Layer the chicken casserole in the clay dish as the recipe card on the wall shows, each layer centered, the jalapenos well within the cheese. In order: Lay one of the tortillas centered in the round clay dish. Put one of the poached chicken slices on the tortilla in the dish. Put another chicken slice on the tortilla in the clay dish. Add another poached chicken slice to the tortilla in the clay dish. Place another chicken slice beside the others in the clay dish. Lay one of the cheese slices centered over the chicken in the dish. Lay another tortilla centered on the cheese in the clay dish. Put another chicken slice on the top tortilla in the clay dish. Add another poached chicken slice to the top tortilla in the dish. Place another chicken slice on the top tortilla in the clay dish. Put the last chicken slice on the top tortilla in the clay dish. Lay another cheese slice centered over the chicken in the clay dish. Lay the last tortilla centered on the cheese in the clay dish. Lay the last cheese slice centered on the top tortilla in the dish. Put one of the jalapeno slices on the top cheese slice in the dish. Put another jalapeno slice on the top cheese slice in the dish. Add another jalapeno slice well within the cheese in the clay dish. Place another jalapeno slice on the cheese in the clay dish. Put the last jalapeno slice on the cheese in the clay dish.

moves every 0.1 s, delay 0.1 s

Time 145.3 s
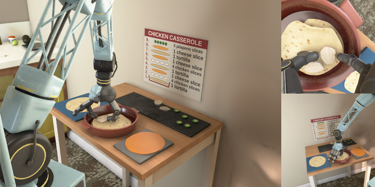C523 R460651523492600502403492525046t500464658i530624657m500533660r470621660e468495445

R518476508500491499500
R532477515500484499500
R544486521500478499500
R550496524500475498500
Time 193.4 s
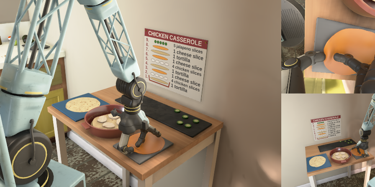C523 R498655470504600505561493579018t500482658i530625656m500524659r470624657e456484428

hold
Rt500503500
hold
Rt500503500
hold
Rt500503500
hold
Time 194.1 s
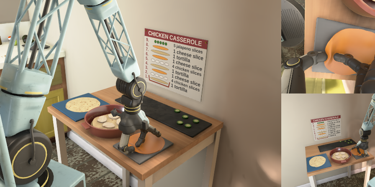C523 R498655470504600505561493579013t500487658i530625656m500524659r470624657e456484428

Rt500503500
Rt500503500
hold
Rt500503500
Rt500503499
Rt500503499
Rt500504499
hold
Rt500499500
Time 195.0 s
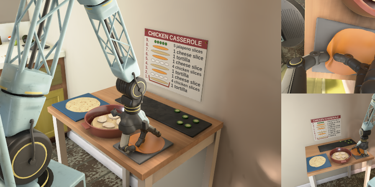C523 R498655470504600505561493579008t500492658i530625656m500524659r470624657e456484428

Rt500500498i500498502m500496499r500499501
Rt500502497i500493506m500493498r500495504
Rt500504496i500493506m500491497r500493506
Ri500493506r500493506
Rt500504498i500492506r500492506
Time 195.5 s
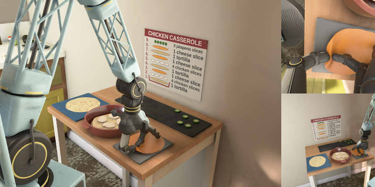C523 R498655470504600505561494579003t500493657i530619662m500519658r470619662e456484428

Ri500492506r500492506
R500499500501500499500i500492506r500492506
R500497499501500499500i500492505r500492505
R501493501t500504498i500492505r500493505
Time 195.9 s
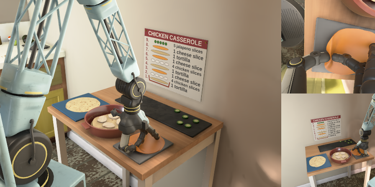C523 R498655470505600506561492579002t500493657i530612667m500519658r470613667e456484428

R502490503500500500500i500496503
R504486505i500494503m500495499r500495503
R505483506i500496502r500499501
R506481508t500504498i500501499
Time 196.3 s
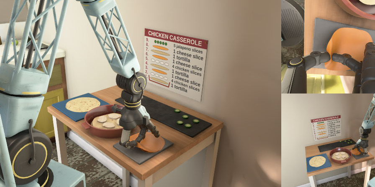C523 R500650472505600506561492579002t500494657i530604673m500519658r470605672e454482425

R506483508r500499500
R503490505r500500499
Rm500494498r500499500
Rr500496502
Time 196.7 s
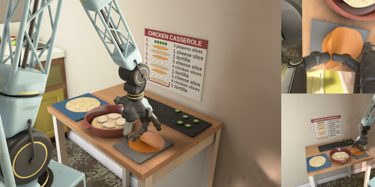C523 R501644474505600506561492579002t500494657i530603673m500519658r470605672e451481422

Rt500505497r500493504
Rr500494503
R501499500r500496502
R502493502r500497501
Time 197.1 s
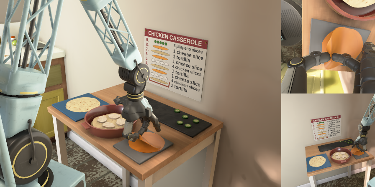C523 R501644474505600506561492579001t500494657i530603673m500519658r470599675e451481422

R504486505501501500500m500495498r500497501
R507475510501504500500
R509466515500507500500t500504498r500498501
R511460519500512499500
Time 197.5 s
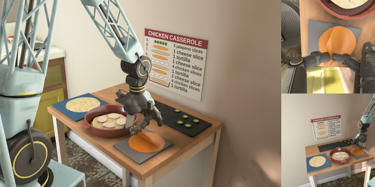C523 R504636477506600507564491576001t500494657i530603673m500519658r470595676e448479419

R511459522501518499500
R510462527501522499500
R509467532501525499500
R506474539501526498500
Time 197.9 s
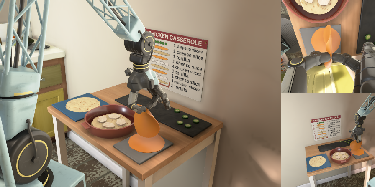C523 R509619488509599506583489554001t500494658i530603673m500519658r470595677e443478415

R504481544501526498500
R502487548500526498500
R500492550500525498500
R495500544500522498500
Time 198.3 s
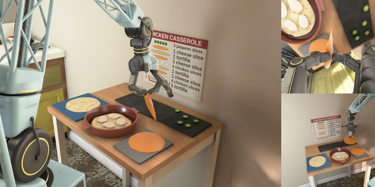C523 R510611508514599502597486518001t500494658i530603673m500519658r470595677e443480424

R489508535501517499500
R481515520501510500500
R473519507
R468519500501500501500
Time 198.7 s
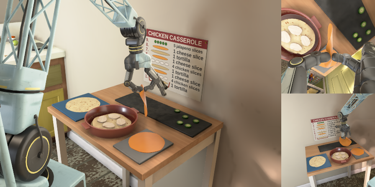C523 R504615520515599499599485496001t500494658i530603673m500519658r470595677e442485437

R467517500
R468517501
R468518501500500501500
R469520501500500502500
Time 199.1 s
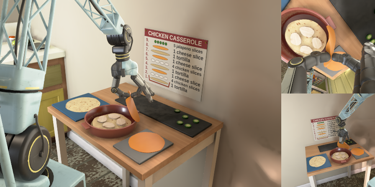C523 R490623521514599500599486496001t500494658i530603673m500519658r470595677e439485438

R470521500
R472522500500500501500
R472523501500500501500
R473524501
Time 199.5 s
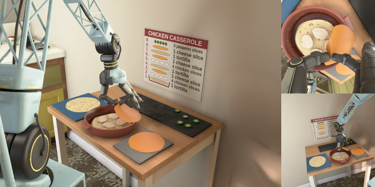C523 R477633521512599500599488496001t500494658i530603673m500519658r470595677e436486441

R474524501
R478520501
R481516500500500499500
R485512500
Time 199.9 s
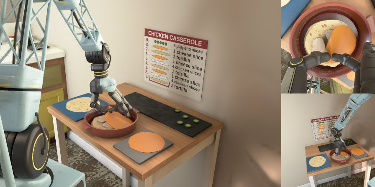C523 R466643521512599499599488496001t500494658i530603673m500519658r470595677e432488447

R487509500500500499500
R493506500
hold
hold
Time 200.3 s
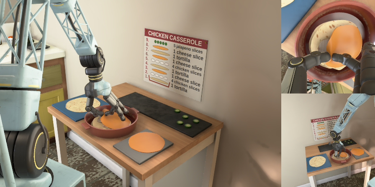C523 R462646522514599499599486496001t500494658i530603673m500519658r470595677e429490450

hold
hold
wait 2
R497499500
R493499500
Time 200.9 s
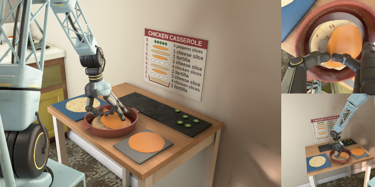C523 R462646522513599499599487496001t500494658i530603673m500519658r470595677e429490450

R492500500
R493500500i500506496
R495500500t500500498m500496499r500508496
R498500500t500491500i500512492m500498501r500517491
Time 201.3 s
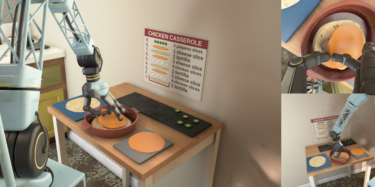C523 R458646522513599499599487496001t500494658i530604673m500519658r470595677e428489449

Rt500486500i500519486m500500501r500528482
Rt500487500m500501501
Ri500509492m500501501r500512491
Ri500505496r500505495
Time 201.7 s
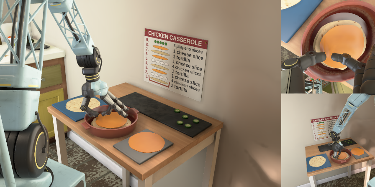C523 R458646522513599499599487496013t500482657i530620661m500518659r470622660e428489449

Ri500505496r500502498
Ri500505496r500503497
Ri500504496r500503497
Rt500500501r500505496
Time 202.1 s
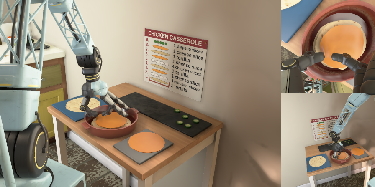C523 R458646522513599499599487496016t500479657i530624658m500519660r470621660e428489449

Ri500502498
Ri500504496r500503497
R500499500500499499500t500498500m500502500
R498494502500495500500t500496500m500504500
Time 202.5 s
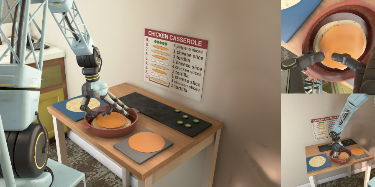C523 R458646522514599499599486496017t500479658i530622659m500519660r470625657e428489449

R495489505500491501500
R491489510500482501500t500498500i500503497
R487492515500473501500
R484496517500469501500
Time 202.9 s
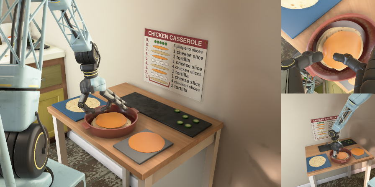C523 R455642525513599502598487517024t500476658i530622660m500522660r470625657e429488447

R485498518500469502500i500503497
R484499518499469502500
R484501518499469502500
R484501518500469502500
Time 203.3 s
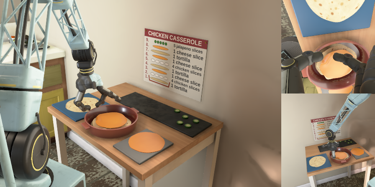C523 R448642533509599506579490561024t500475658i530621660m500523660r470625657e432489448

R485501517499469502500i500503497
R485502517499468501500
R485503518499468501500
R484504518499469501500i500503497
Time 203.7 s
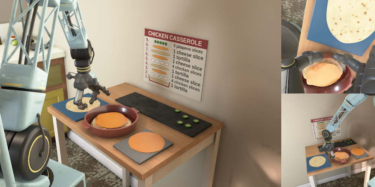C523 R441642541504600507541492591024t500475658i530620661m500523660r470625657e437492452

R485507518498469501500
R485512517498470501500i500503497
R486515516499473501500i500503497
R490517510500482500500i500503497
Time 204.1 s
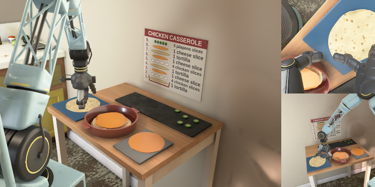C523 R434646549500600504495496600024t500475658i530618663m500523660r470625657e443497460

R495516505500491500500i500503497
R498509502
Ri500505496
Ri500506495
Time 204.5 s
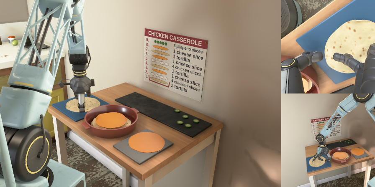C523 R432652551499600504483496598024t500475658i530615665m500523660r470625657e445502466

hold
R501501500i500505496
R500502500i500505496
R499504501i500505496
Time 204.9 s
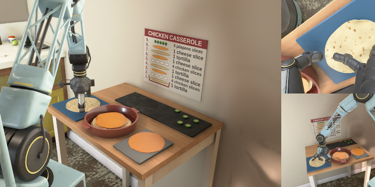C523 R432652551499600504483496598024t500475658i530620661m500523660r470625657e445502465

R499505502i500503497
R500506501
R500506500
R500506500
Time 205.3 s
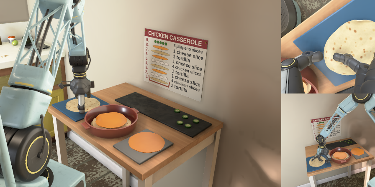C523 R432654551499600504483496598024t500475658i530624658m500523660r470625657e445503467

R500504500
R500502500
R500500500
hold
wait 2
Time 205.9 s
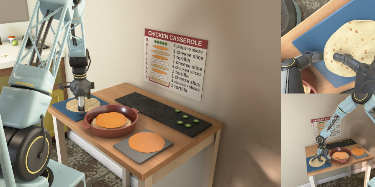C523 R432656551499600504483496598024t500476658i530624657m500523660r470625657e445504468

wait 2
R501501500t500499500
R501502500t500501500m500498500
R500502500t500504500m500495500
hold
Rm500495500
Rt500503501m500495501
Rt500503501
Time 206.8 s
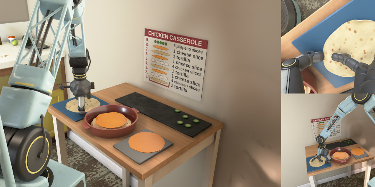C523 R432656551499600504483496598016t500479657i530624657m500518660r470625657e445504468

Rt500503500m500495500
Rt500504500m500495500
Rt500504500m500495500
Rt500504500m500495500
